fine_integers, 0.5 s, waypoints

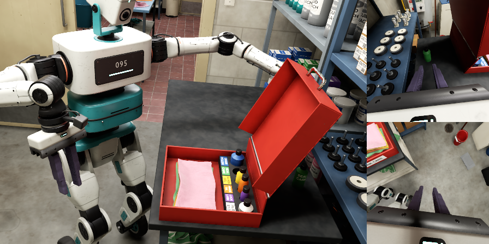R 434 -351 177, 17 3 -98, 21 -98 1, 32. L 636 447 135, 58 -49 -65, -65 -76 0, 31. Base. Camera 1078 -620 780, -60 62 -51, 68 73 9
43379,-35086,17693,-30978,-3324,-2775,3187,63589,44652,13508,24563,-9014,11270,3073,0,0,0

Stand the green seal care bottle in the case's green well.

43377,-35099,17685,-30969,-3325,-2768,3187,71564,37825,12954,24963,-8505,11435,3073,-6,7,0
